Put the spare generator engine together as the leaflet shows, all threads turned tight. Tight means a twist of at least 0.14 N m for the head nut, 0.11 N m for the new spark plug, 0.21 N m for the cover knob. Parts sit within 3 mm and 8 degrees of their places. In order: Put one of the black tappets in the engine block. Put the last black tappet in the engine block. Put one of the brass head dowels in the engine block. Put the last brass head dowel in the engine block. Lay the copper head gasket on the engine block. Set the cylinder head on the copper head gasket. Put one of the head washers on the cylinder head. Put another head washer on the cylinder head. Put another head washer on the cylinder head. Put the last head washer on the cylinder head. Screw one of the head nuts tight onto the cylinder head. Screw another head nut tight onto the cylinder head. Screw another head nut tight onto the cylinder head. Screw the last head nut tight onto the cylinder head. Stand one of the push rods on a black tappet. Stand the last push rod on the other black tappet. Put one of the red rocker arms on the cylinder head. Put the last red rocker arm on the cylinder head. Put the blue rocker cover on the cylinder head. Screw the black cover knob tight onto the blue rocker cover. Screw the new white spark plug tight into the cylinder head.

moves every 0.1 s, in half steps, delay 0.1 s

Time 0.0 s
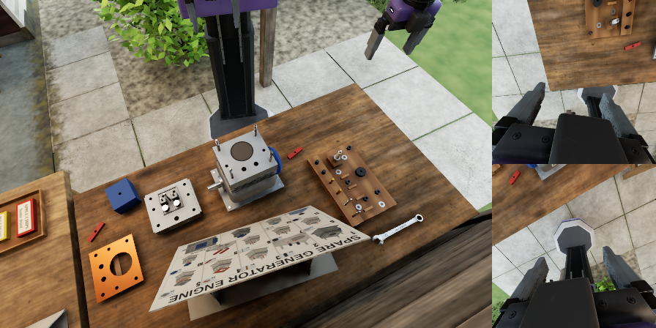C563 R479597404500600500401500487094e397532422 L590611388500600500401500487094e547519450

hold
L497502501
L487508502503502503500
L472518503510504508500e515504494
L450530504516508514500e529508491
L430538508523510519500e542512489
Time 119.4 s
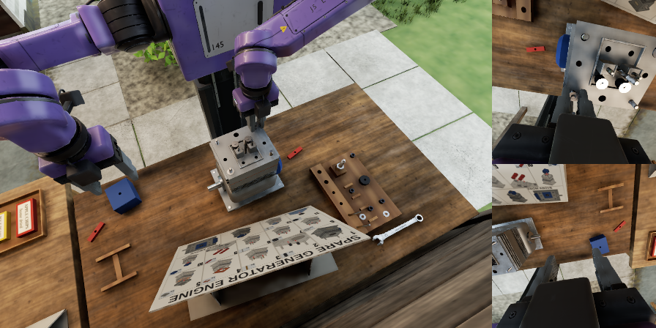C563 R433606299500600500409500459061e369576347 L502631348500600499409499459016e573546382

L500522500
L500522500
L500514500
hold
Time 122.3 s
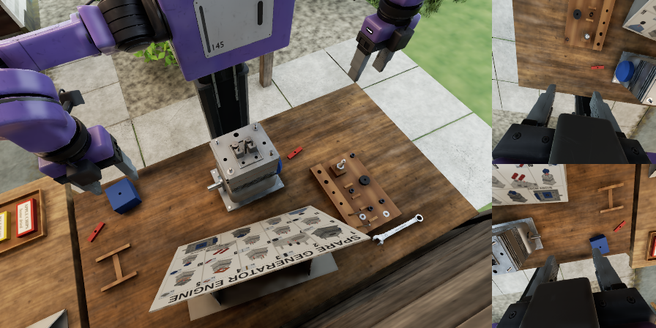C563 R433606299500600500409500459061e369576347 L570603364499600499409499459060e610555437

L566518516
L537516509
hold
L504502499
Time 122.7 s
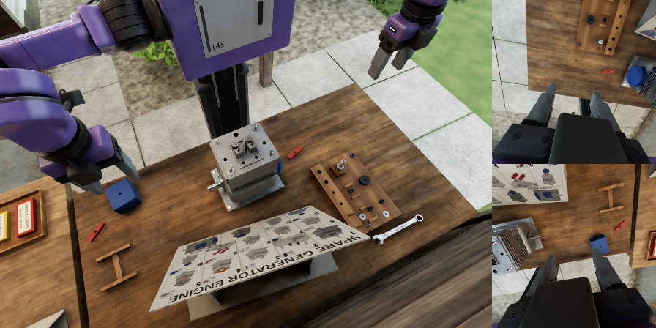C563 R433606299500600500409500459061e369576347 L581606367500600499409499459060e612562444

hold
hold
hold
B504500500
B516500500
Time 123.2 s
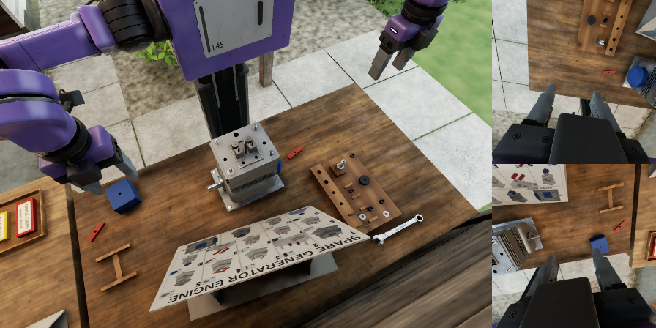C563 R433606299500600500409500459061e369576347 L581606367500600499409500459060e612562444

B528500500
B532500500
B523500500
hold
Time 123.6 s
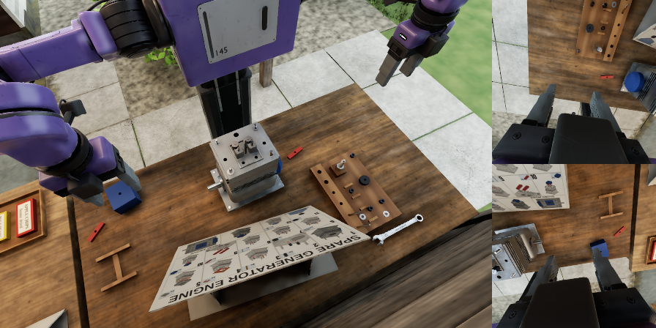C563 R437606291500600500409500459061e373576339 L585606359500600499409500459060e616562436

hold
L491492520
hold
hold
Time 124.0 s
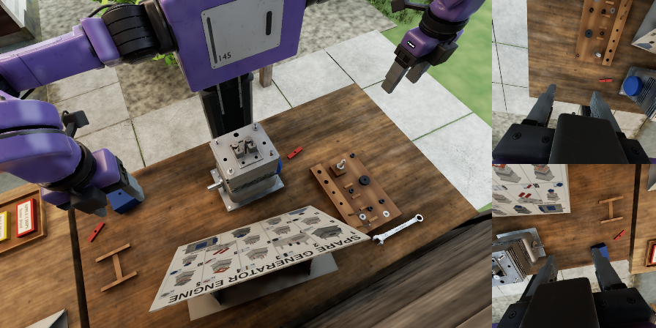C563 R438605289500600500409500459061e374576336 L585605357500600499409500459060e617562434

hold
hold
hold
hold
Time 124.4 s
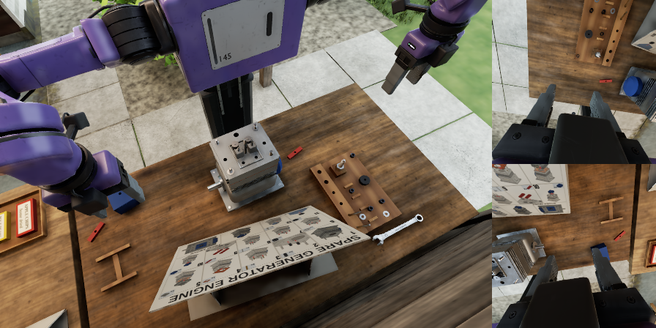C563 R438606288500600500409500459061e374576337 L586606356500600500409500459060e617562434

hold
hold
hold
L504512482500510500500
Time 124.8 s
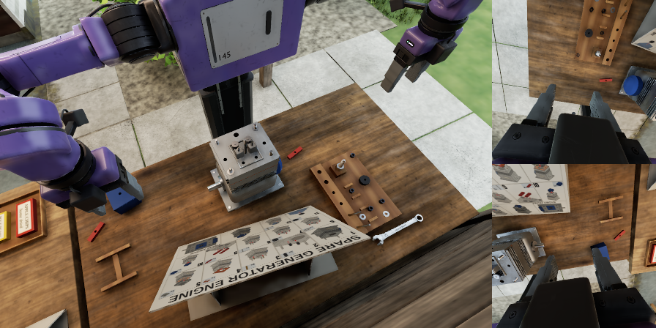C563 R438606288500600500409500459061e374576337 L586606357500600499409500459060e617562434

L510526465500520500500
L516554440500532500500
L522576423500542500500
L523594413500550500500
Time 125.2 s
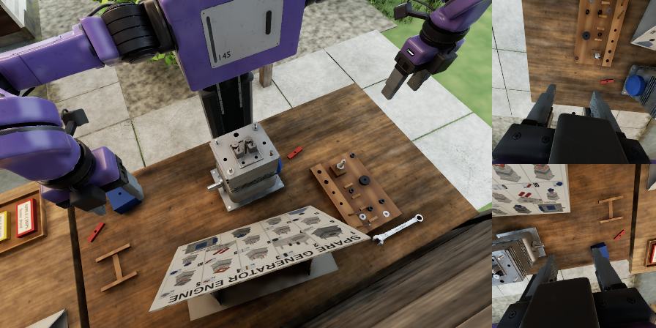C563 R438606289500600500409500459061e374576337 L587610352500600500405500467060e617561430

L525602409498552499497e502526420
L524606411498554499500e499532417
L523608413498554499497e496540418
L523608413498554499500e491546415
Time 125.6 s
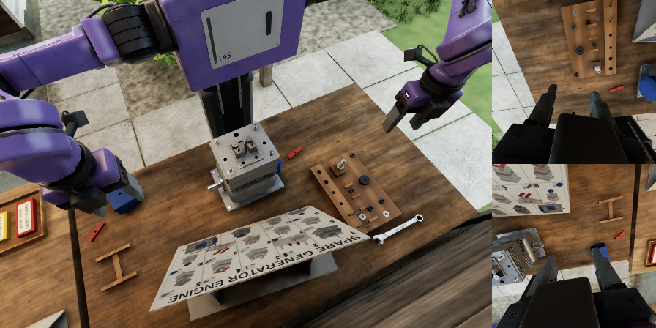C563 R438606288500600500409500459061e374577337 L591626337500600501400500496057e617564416

L523610413498554499497
L523610413498554499500
L523610415498554499497
L523610415497554501500
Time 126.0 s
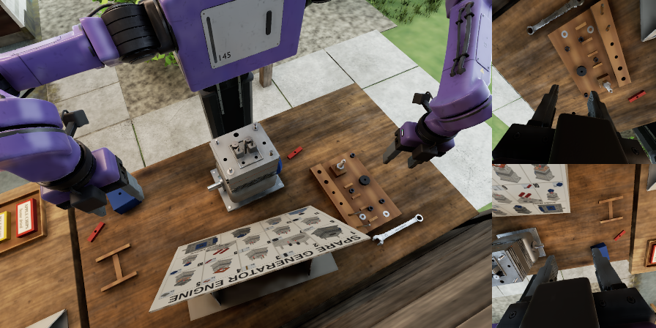C563 R438606288500600500409500459061e374576337 L595644323500600501404500527051e615572402

Re501500498 L522610417497552501497e461570421
L521610420496552499500e455576421
L518604428496548499497e451574428
L515588444496540499500e454562442
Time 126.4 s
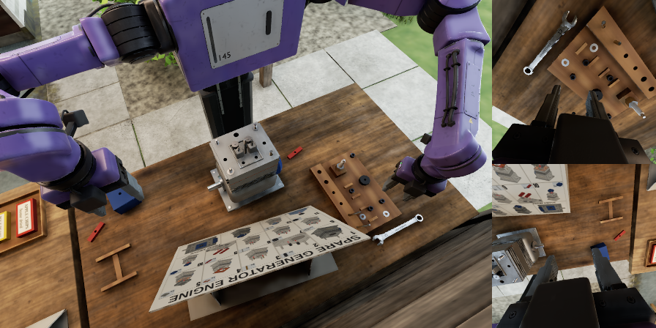C563 R438606288500600500409500459061e374576337 L598663308499600501417499555045e608583387

L511568462498530499497e462550462
L507540479498518499500
L503518491498510499497
hold
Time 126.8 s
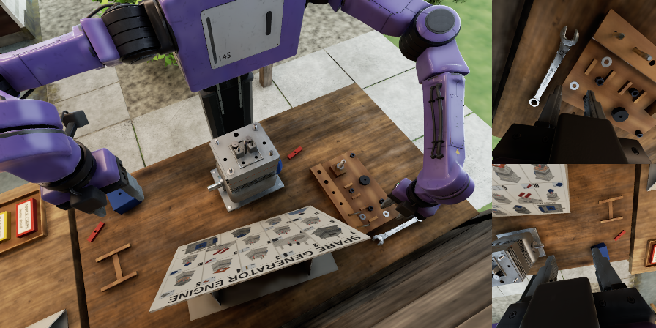C563 R438606288500600500409500459061e374577337 L600676301499600501429499571039e601592379

L501500498498500499497
hold
L500500500500500500497
L499506502500500500500
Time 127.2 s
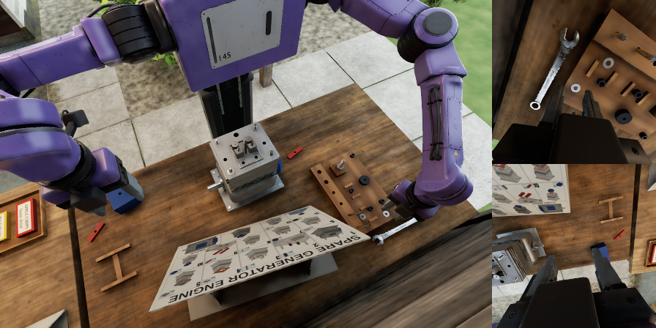C563 R438606288500600500409500459061e374577337 L601676300500600500430500572033e601593379

L497518501500498500500
L495528502
L496532501
L497528501500498500500
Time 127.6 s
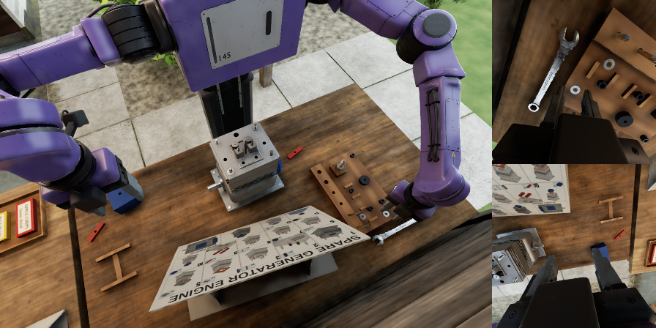C563 R438606288500600500409500459061e374577337 L600679300500600500430500571030e600594379

L497518501500498500497
L500508500
hold
L500502500
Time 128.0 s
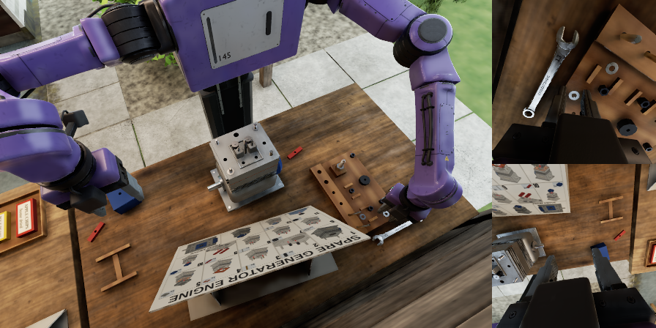C563 R438606288500600500409500459061e374577337 L600682300500600500429500570027e599595378

hold
L500500500500500500497
hold
L500500500500500500497
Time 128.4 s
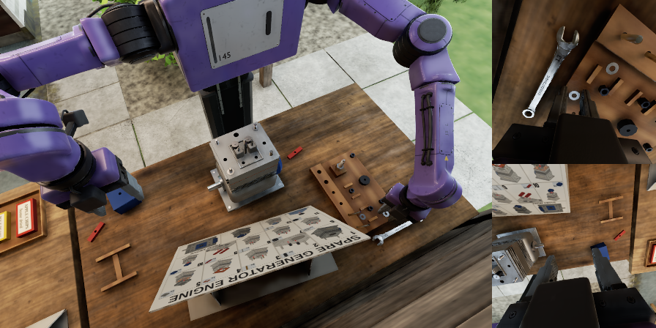C563 R438606288500600500409500459061e374577337 L600682300500600500429500570024e599595378

hold
L500500500500500500497
hold
L500500500500500500497
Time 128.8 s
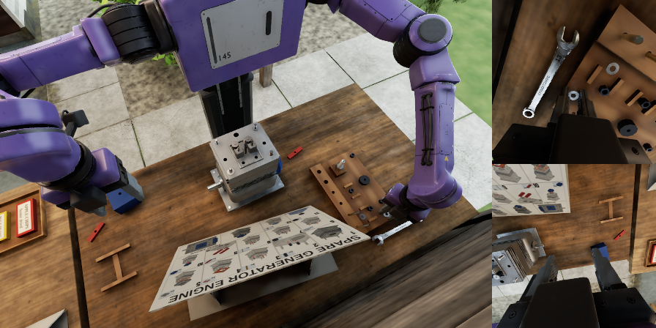C563 R438606288500600500409500459061e374577337 L600682300500600500429500570018e599595378

hold
L500502500500500500497
hold
L500502500500500500497
L500502500500500500497
L500502500500500500497
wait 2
L500488500
L497472501500502500497
L481448506
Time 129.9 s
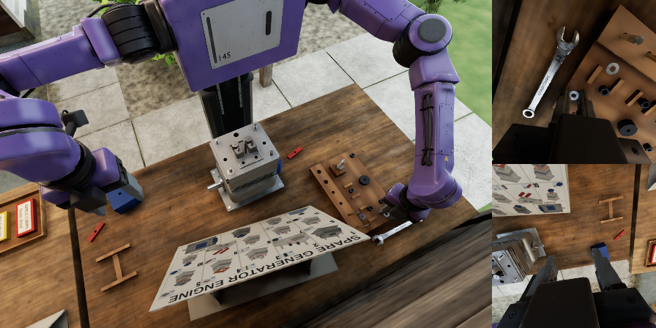C563 R438606288500600500409500459061e374577337 L600682301500600500429500570016e599595378

L459434514500504500500e524462521
L433420522500504500500e527450526
L412412527500506500500e524446523
L399408531500506500500e518442515
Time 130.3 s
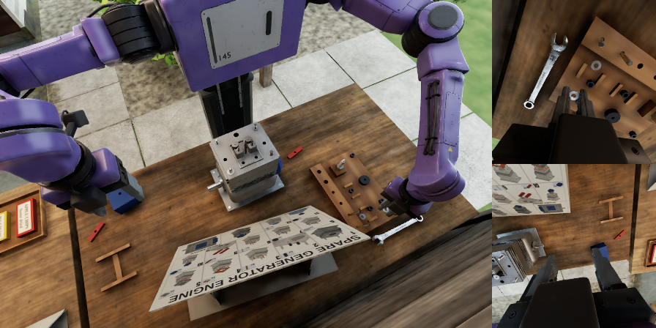C563 R438606288500600500409500459061e374576337 L594672302500600500430500572016e603589381

L392412533502506501500e511450512
L389414534502506501500
L386416535502506501500
L384418536502508501500
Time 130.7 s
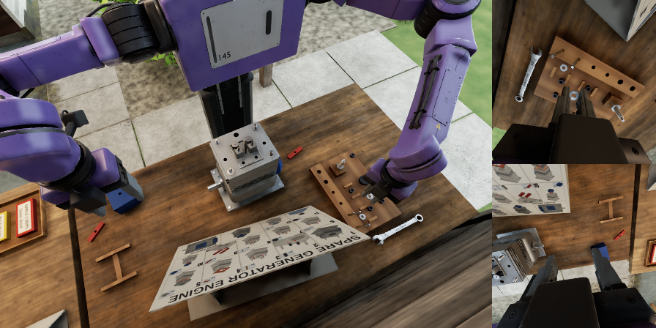C563 R438606288500600500409500459061e374576337 L577657307500600499433501574016e606580384

L382422536
L382424536502508501500e477452481
L380428537e472454478
L377430538500508500500e465456473
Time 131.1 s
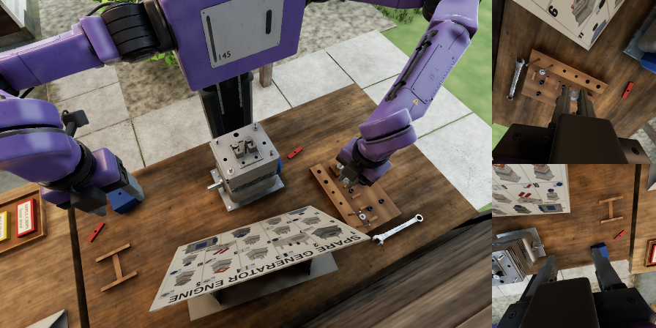C563 R438606288500600500409500459061e374576337 L558644313500600499436501576016e603570382

L375432538e459450471
L375436538500508500500e448450465
L375440538502506501500e444450466
L375448538502508501500e438456464
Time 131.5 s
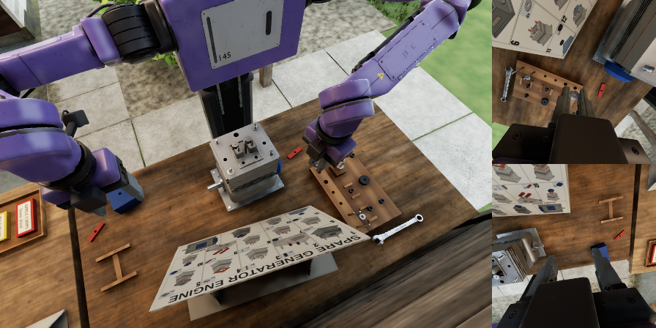C563 R438606288500600500409500459061e374576337 L537632320501600499439501579016e597562377

L382458536e438462466
L403474530501506503500
L426490523
L458500513
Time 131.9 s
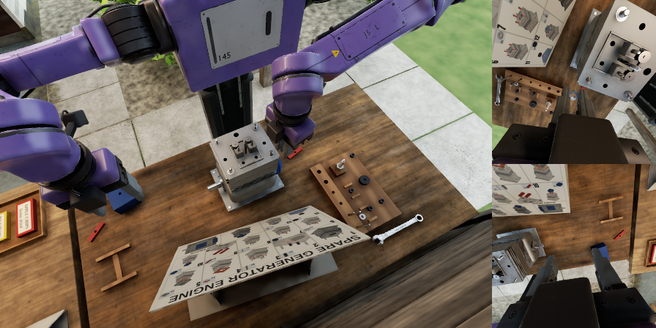C563 R438606288500600500409500459061e374577337 L517625326501600500442501581016e586555371

L481502506
L496500501500500500500
hold
hold
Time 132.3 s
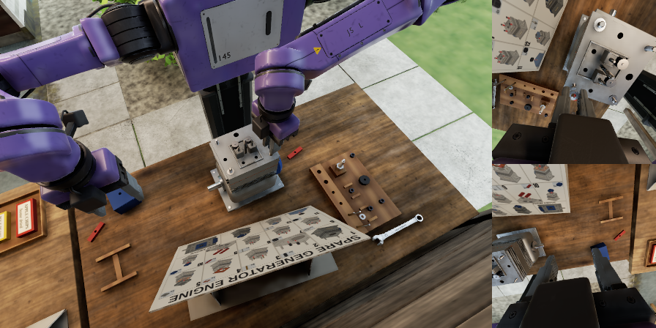C563 R438606288500600500409500459061e374577337 L512625328500600500442500582016e583554370

hold
L500510500
L502520501
L502528501
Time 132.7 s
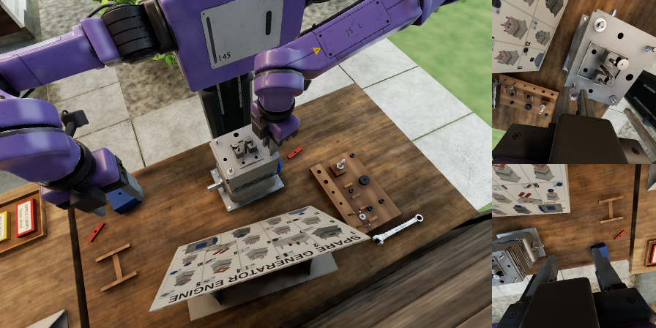C563 R438606288500600500409500459061e374577337 L512625328500600500442500582016e583554370

L500528500
L500524500e504516495
L500520500e502516494
L500512500
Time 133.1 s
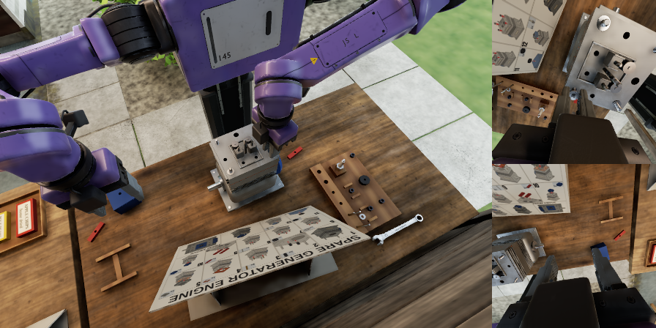C563 R438606288500600500409500459061e374577337 L512630328500600500442500582016e583557369

L500506500
L500502500
hold
hold
L500512500
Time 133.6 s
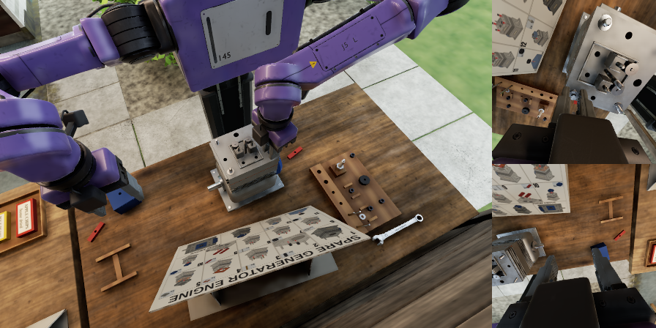C563 R438606288500600500409500459061e374577337 L512631328500600500442500582016e583558368

L500524500
L500524500
hold
hold
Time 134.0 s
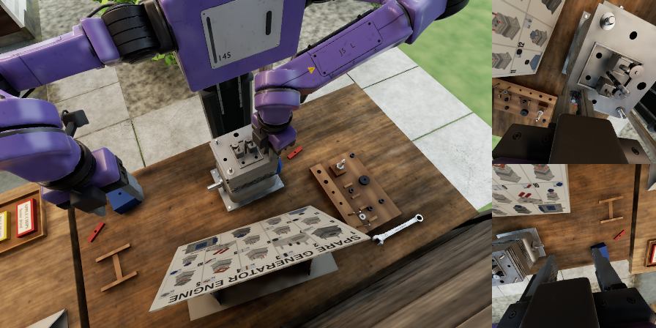C563 R438606288500600500409500459061e374577337 L512634328500600500442500582016e583559367

hold
L502500501500500500509
hold
hold
L500500500
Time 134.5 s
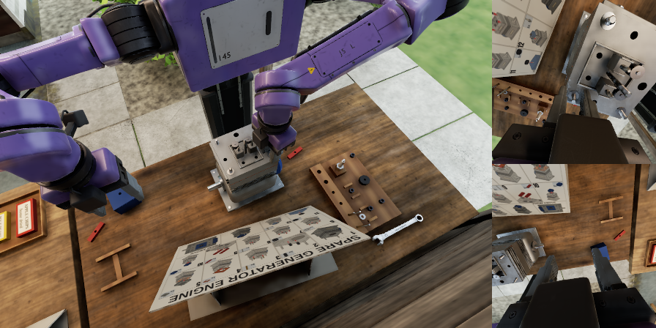C563 R438606288500600500409500459061e374577337 L512634328500600500442500582025e583559367

L500494500
L500484500
L500470500
L500458500e501480509
L511456504500494500500e512482515
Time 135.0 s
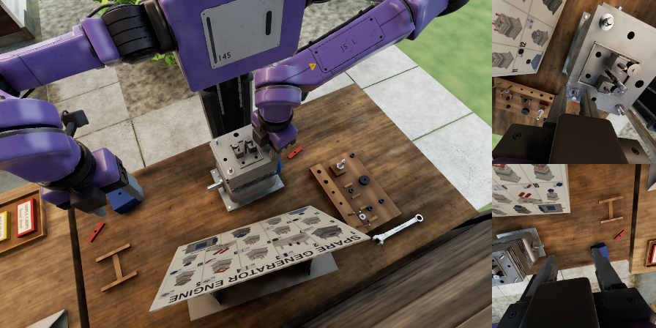C563 R438606288500600500409500459061e374577337 L512631327500600500442500582025e583558368

L533462507500486500500
L566478510500472500500
L600494509500462500500e565490556
L621510504500452500500e575500566
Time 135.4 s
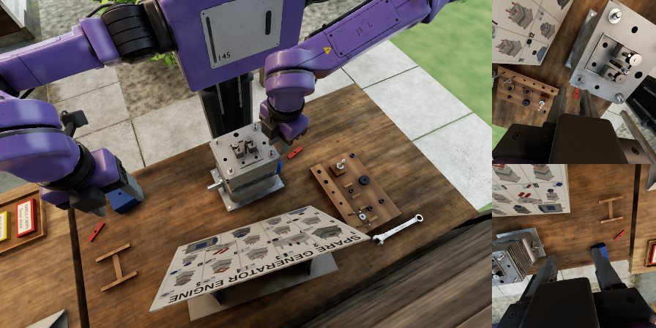C563 R438606288500600500409500459061e374576337 L518626328500600500435500576025e586555372

L632522497500448500500e573512565
L632532486500446500500e564518560
L629540476500446500500e553524550
L624550466501446498497e540526537
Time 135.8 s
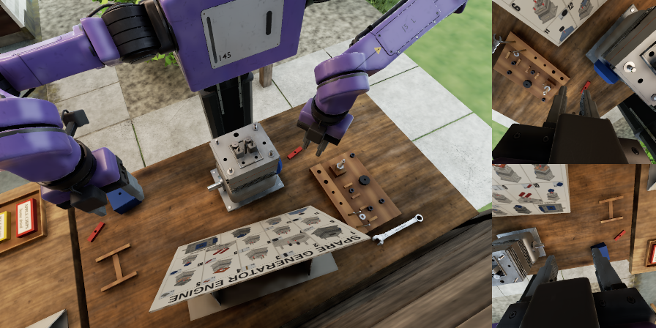C563 R438606288500600500409500459061e374577337 L540629327500600499415500553025e599556383

L620558459501446498500e530532523
L614564450501448498500e520536509
L607570446500448500497e511538498
L599576441500448500500e503542486
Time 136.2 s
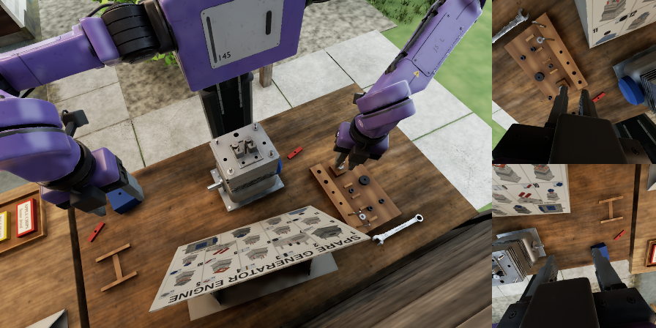C563 R438606288500600500409500459061e374576337 L560639320500600500403500524019e605561387

L592584436498446499497e494544475
L581590435498446499500e485548463
L571598434498446499497e479558457
L559604438498448499500e472562452
